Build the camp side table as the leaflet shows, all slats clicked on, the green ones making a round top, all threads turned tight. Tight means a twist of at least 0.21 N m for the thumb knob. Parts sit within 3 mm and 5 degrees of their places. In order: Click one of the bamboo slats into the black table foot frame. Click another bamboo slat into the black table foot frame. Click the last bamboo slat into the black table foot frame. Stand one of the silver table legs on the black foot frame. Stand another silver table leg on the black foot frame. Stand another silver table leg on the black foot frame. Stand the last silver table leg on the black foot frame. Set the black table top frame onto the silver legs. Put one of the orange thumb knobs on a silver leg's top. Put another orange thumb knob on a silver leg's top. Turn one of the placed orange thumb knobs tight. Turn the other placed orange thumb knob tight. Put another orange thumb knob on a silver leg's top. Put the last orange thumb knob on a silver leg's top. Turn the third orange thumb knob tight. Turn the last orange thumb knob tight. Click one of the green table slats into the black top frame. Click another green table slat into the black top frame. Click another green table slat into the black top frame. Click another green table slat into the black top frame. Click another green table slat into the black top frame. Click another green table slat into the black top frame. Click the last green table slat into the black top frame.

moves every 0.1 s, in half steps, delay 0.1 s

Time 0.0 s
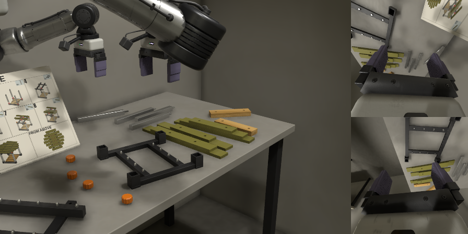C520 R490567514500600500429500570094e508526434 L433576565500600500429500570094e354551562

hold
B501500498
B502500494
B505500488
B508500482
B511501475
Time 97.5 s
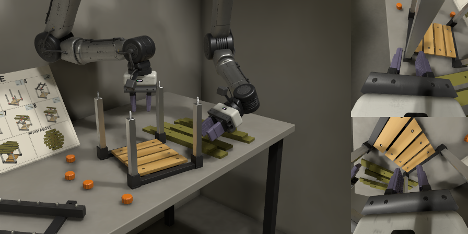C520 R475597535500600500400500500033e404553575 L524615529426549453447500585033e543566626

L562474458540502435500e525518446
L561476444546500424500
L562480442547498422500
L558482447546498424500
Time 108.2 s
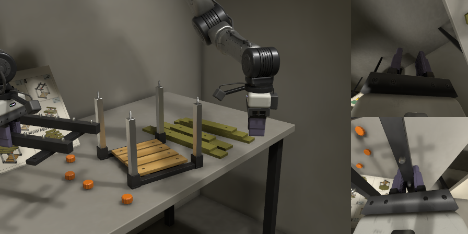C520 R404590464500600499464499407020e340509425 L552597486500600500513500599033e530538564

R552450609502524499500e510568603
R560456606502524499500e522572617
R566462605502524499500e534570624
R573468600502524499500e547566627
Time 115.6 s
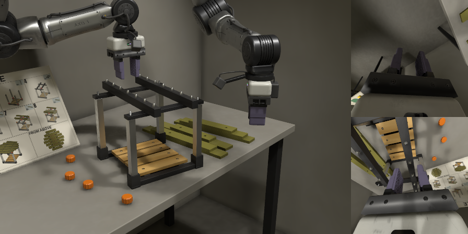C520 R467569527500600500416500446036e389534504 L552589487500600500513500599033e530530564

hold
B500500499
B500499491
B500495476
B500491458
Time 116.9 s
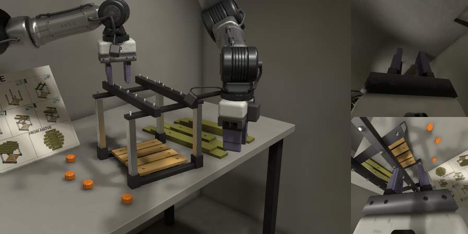C520 R462569511500600500403500474036e381534512 L532589447500600500541500591033e534530528

hold
hold
hold
hold
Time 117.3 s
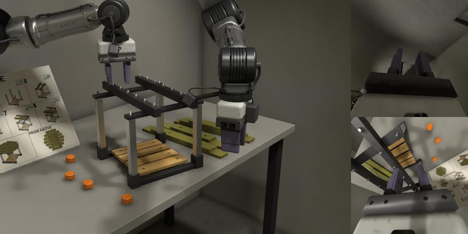C520 R462569511500600500403500474036e381534512 L531589447500600500542500591033e534530528

L500500500
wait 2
R494504498500498500506 L499498502498514499509
R487510494500496500500 L497494500498532496500
R465530489500488500500 L493492499497558495500
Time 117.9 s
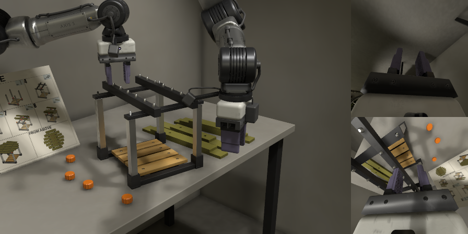C520 R462569511500600500403500474036e380534512 L531589447500600500545500589033e534530528

R443550484500480500500 L486494499495578493500
R423568484500476500500 L477498502494590495500
R413576486500476500500 L471504504493592496500
R408580492500476500500 L467506506490590497500
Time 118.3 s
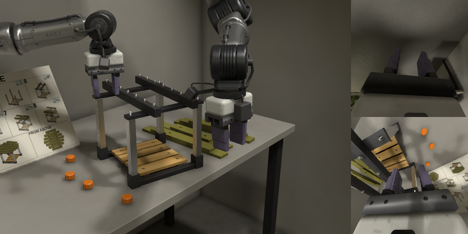C520 R451578508500600500407500463042e370535505 L529588447503600495582500557042e540527528

R410582496500476500500e422490460 L461508510490590497500
R416590501500478500500 L456510513490590500500
R427596505500482500500 L453510513490590502500
R441604503500486500500 L452512515492590504500
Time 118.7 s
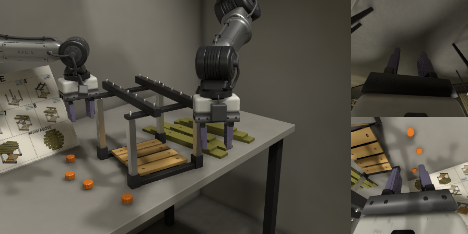C520 R433596507500600500415500448042e354534496 L521590449500599487600500496042e545523530

R455608505500490500500 L446512518491590505500
R471604504 L444512521492590506500
R483594502 L441514524492592506500e517484483
R492568501 L440514526494592508500e515486476
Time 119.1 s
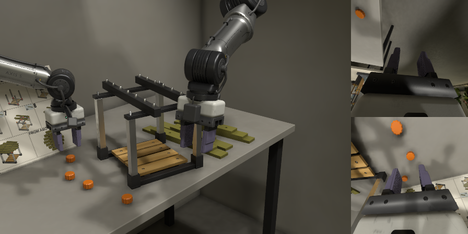C520 R423617508500600499419500441042e352535491 L510592452487598485578500437042e548520529

R498540499 L438516529495590509500e508490471
R499516502 L435518532497590510500
R500506500 L435520535500590510500
L435520535500590510500
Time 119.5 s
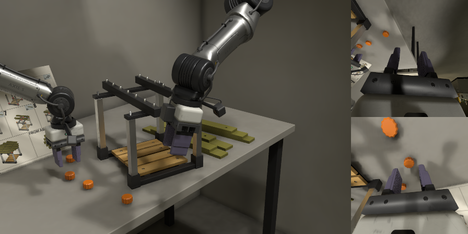C520 R422628508500600499419500442042e356536491 L497596458474596494524500403042e550518524

L437522536501590508500
L437526539502590510500
L439530540504590508500
L442534540505588507500
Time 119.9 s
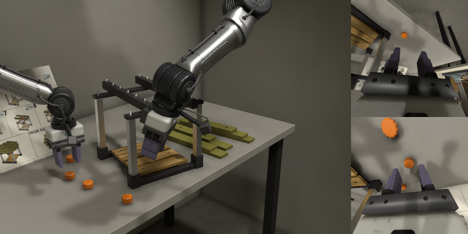C520 R422628508500600499419500442042e357536491 L484600466470595513461500408042e547519514

L443540539506590505500
L448550535505590504500
L456560531503588503500
L469572526500580500500
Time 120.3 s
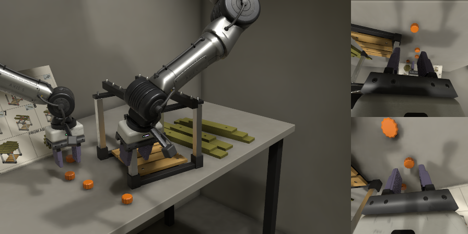C520 R422628508500600499419500442042e357536491 L473609473481593532414500449042e536523502

L478576518500570500500
L490564510500548500500
L496542502500524500500
L503520500
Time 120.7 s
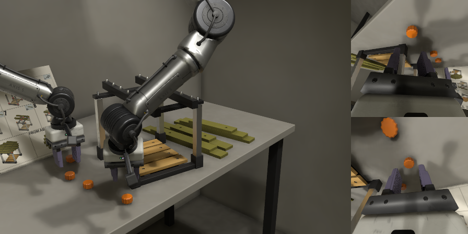C520 R422628508500600499419500442042e357536491 L467623477498593538400500495042e521528494

L500508500
hold
hold
hold
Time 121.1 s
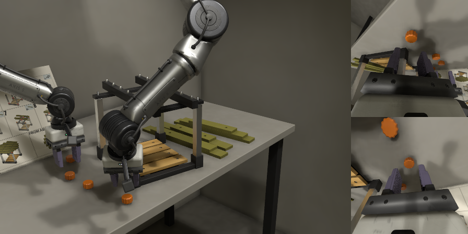C520 R422628508500600499419500442042e357536491 L467626477499593538400500498042e519529494

R500514500 L502514501
R499530502502500501500 L500530503
R502548501 L499546504
R502554501 L499552504
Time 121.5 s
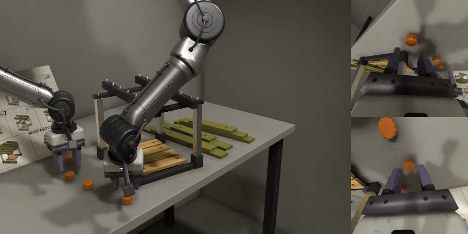C520 R422632508500600500419500442042e358537491 L468630478499593538400500498042e517530494

R500544500 L500546503
R499528502 L500530500
R500512500 L500512500
R500504500
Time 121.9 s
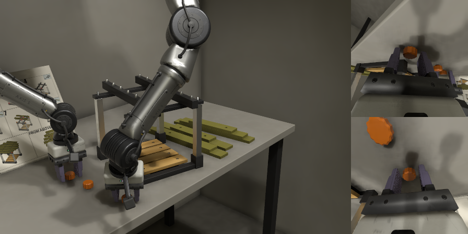C520 R422640509500600500419500442042e365538490 L467638478499593538400500498042e508533495

L502500501
R499500502500500500476 L500500500498500499476
hold
R500500500 L500500500
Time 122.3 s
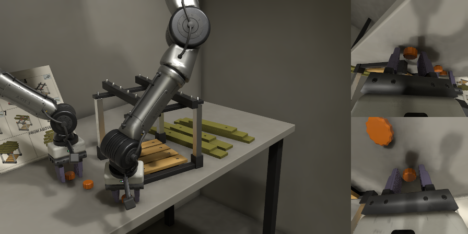C520 R422640509500600500419500442042e365539490 L467638478500593537400500498042e508533495

hold
hold
hold
hold
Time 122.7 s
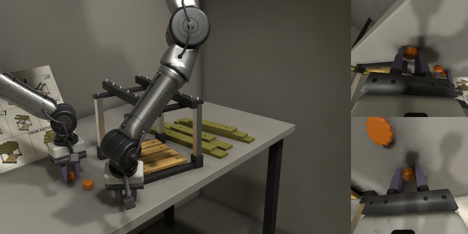C520 R422640509500600500419500442027e365539490 L468638478500593537400501498027e508533495

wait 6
R498502499
hold
hold
R498486499 L500484500
R498468499e474492507 L500462500500496500500
R500436503 L503428497500478500500
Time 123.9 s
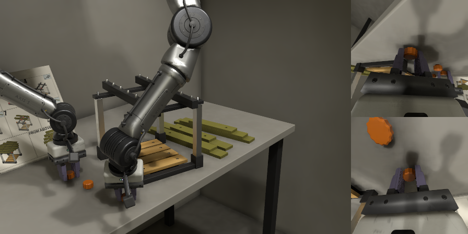C520 R422638508500600500419500442027e364538490 L467636478500593537400501498027e509533495

R506408505500498500500 L505402497502458501500
R510390510500494500500 L515386494502440501500e609462527
R514384514500488500500 L522382492502426501500
R523386526500478500500 L530384491502416501500
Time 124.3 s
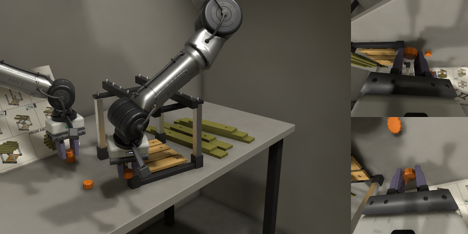C520 R423619510500600501420500439027e354535492 L469616477488593535406500467027e527527498

R529388537500470500500 L536392491502408501500
R536396550500460500500e512502517 L544402490502402501500
R540402558500452500500e528506523 L550410489502398501500
R544410569500444500500 L553420492502394501500
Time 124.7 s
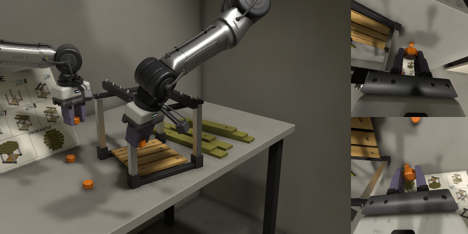C520 R429597517500600500436500423027e352534493 L477595475469593520445500416027e546520513

R546418576500440500500 L556426494500392500500
R543426584500432500500 L557436500500390500500
R535436583500430500500 L557444503500390500500
R525460574500436500500 L557450506502388501500
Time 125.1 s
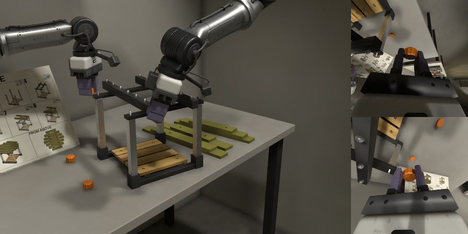C520 R437582531500600500470500405027e362536498 L487581474463593497508500400027e556513533

R515486554500450500500 L558456508502388501500
R506504531500470500500 L555462514500388500500
R501510511 L553466520500388500500
R499512502 L551472526500390500500
